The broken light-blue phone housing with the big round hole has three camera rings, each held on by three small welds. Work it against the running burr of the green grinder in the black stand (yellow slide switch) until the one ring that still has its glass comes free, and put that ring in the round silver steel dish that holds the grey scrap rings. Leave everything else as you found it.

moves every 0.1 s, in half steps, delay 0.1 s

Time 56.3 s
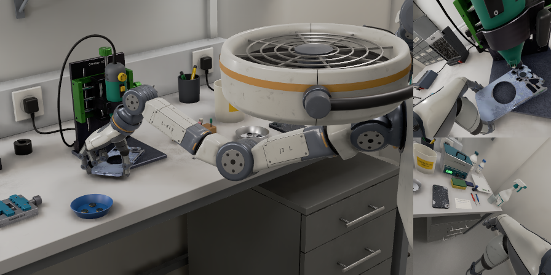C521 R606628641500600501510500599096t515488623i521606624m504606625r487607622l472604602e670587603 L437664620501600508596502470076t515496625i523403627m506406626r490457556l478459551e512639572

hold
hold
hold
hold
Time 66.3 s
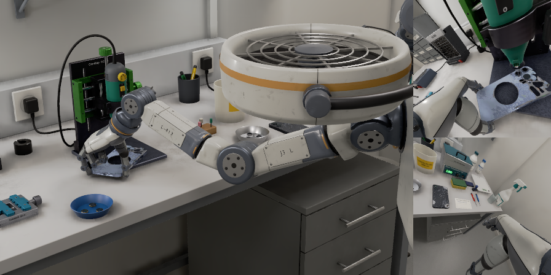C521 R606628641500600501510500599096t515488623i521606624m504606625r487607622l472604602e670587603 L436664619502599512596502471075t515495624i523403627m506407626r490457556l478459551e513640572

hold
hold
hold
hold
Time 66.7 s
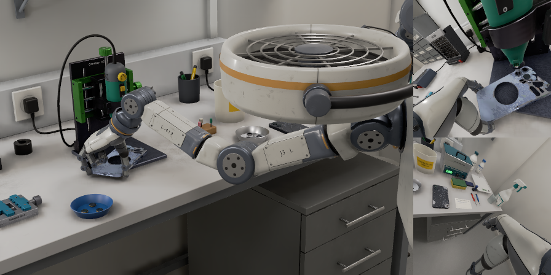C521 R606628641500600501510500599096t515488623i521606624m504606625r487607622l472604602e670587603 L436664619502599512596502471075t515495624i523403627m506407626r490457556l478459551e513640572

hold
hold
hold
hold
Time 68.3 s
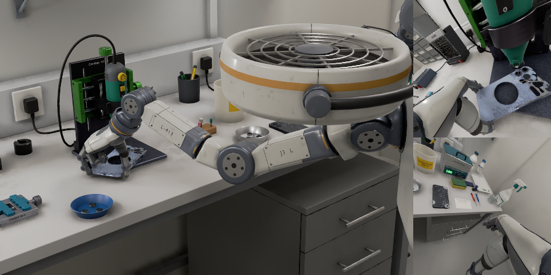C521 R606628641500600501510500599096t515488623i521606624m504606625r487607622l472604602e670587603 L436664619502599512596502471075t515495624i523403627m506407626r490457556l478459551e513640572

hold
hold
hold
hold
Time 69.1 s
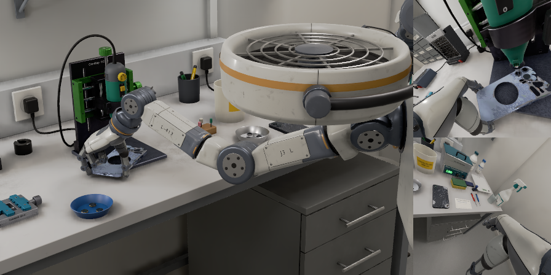C521 R606628641500600501510500599096t515488623i521606624m504606625r487607622l472604602e670587603 L436664619502599512596502471075t515495624i523403627m506407626r490457556l478459551e513640572

hold
hold
hold
hold
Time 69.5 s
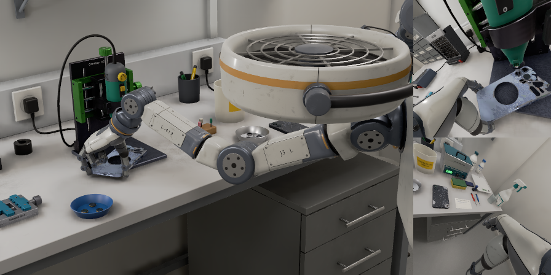C521 R606628641500600501510500599096t515488623i521606624m504606625r487607622l472604602e670587603 L436664619502599512596502471075t515495624i523403627m506407626r490457556l478459551e513640572

hold
hold
hold
hold
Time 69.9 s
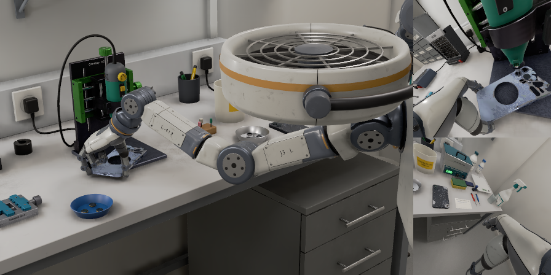C521 R606628641500600501510500599096t515488623i521606624m504606625r487607622l472604602e670587603 L436664619502599512596502471075t515495624i523403627m506407626r490457556l478459551e513640572

hold
hold
L501500499500498500500
L503500500
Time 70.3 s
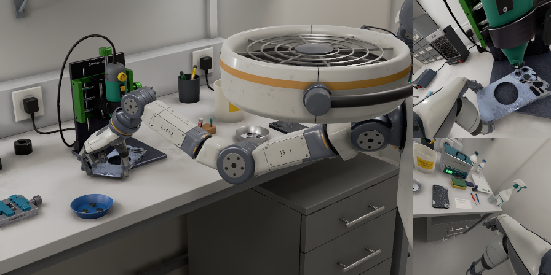C521 R606628641500600501510500599096t515488623i521606624m504606625r487607622l472604602e670587603 L436664619502599512596502471075t515495624i523403627m506407626r490457556l478459551e513640572

L503500500500498500500
L503500500500498500500
L503500500500498500500
L501500501500496500500
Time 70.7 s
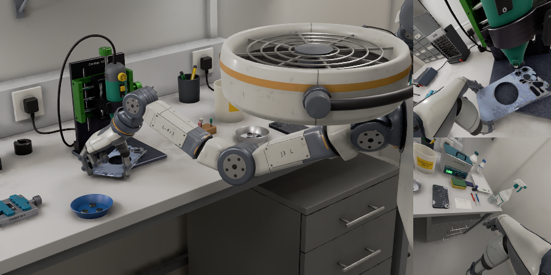C521 R606628641500600501510500599096t515488623i521606624m504606625r487607622l472604602e670587603 L437664619501599512596502473075t515495624i523403627m506407626r490457556l478459551e513641572

L501500501
L503500500500498500500
L503500500500498500500
L503500500500498500500
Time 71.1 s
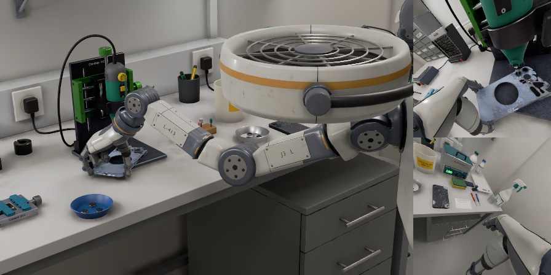C521 R606628641500600501510500599096t515488623i521606624m504606625r487607622l472604602e670587603 L437664619501599512597502475075t515495624i523403627m506407626r490457556l478459551e513641572

L503500500500498500500
L503500500500496500500
L499498501496498501500
L494496503492500503500
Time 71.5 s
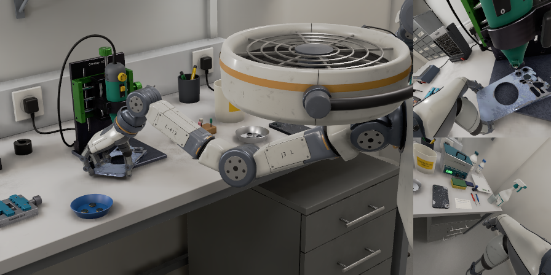C521 R606628641500600501510500599096t515488623i521606624m504606625r487607622l472604602e670587603 L438664619501599512597502477075t515495624i523403627m506407626r490457556l478459551e514642572

L493496501
L492498500
hold
L497500500500500500500
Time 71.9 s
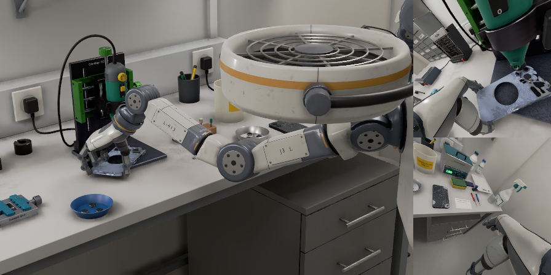C521 R606628641500600501510500599096t515488623i521606624m504606625r487607622l472604602e670587603 L436664619500600508597502477075t514495624i523403627m506407626r490457556l478459551e513639573

L500500500t501481499
hold
hold
hold
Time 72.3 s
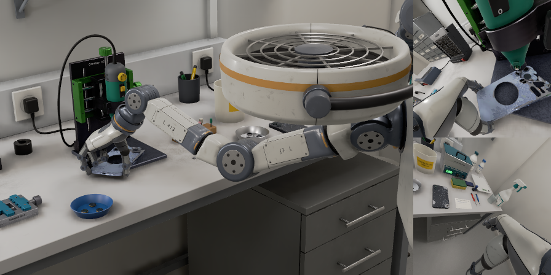C521 R606628641500600501510500599096t515488623i521606624m504606625r487607622l472604602e670587603 L436664619500600508597502477075t515495624i523403627m506407626r490457556l478459551e513639573

hold
hold
hold
hold
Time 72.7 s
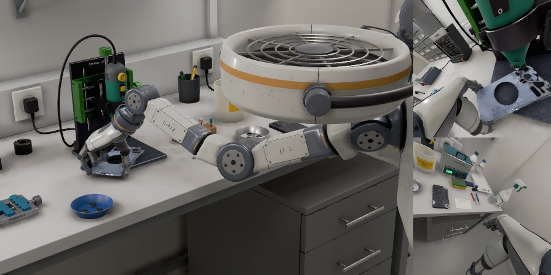C521 R606628641500600501510500599096t515488623i521606624m504606625r487607622l472604602e670587603 L436664619500600508597502477075t515495624i523403627m506407626r490457556l478459551e513639573

hold
Lt502481499
hold
hold
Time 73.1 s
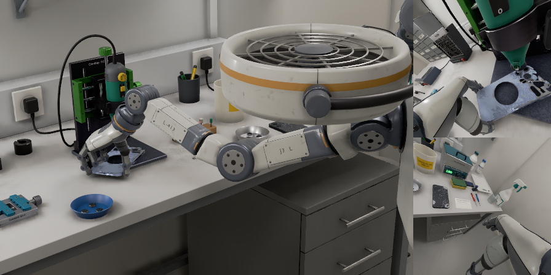C521 R606628641500600501510500599096t515488623i521606624m504606625r487607622l472604602e670587603 L436664619500600508597502477075t515495624i523403627m506407626r490457556l478459551e513639573

hold
hold
hold
hold
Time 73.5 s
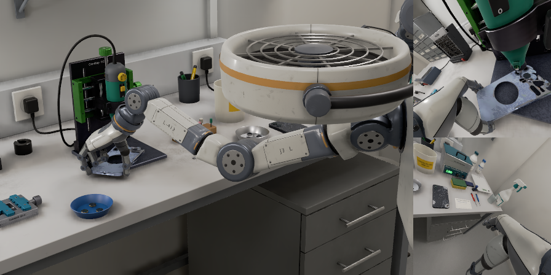C521 R606628641500600501510500599096t515488623i521606624m504606625r487607622l472604602e670587603 L436664619500600508597502477075t516495624i523403627m506407626r490457556l478459551e513639573

hold
hold
hold
hold
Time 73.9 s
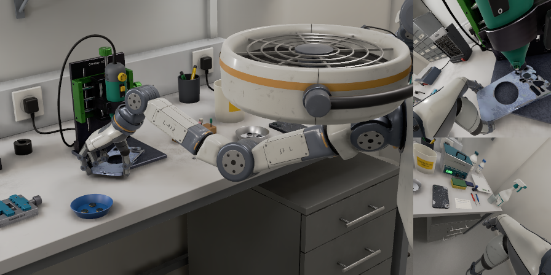C521 R606628641500600501510500599096t515488623i521606624m504606625r487607622l472604602e670587603 L436664619500600508597502477075t516495624i523403627m506407626r490457556l478459551e513639573

hold
hold
hold
hold
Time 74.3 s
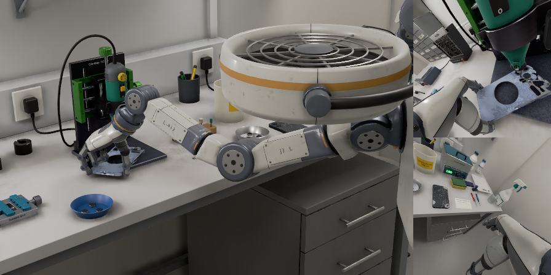C521 R606628641500600501510500599096t515488623i521606624m504606625r487607622l472604602e670587603 L436664619500600508597502477075t516495624i523403627m506407626r490457556l478459551e513639573

hold
hold
hold
hold
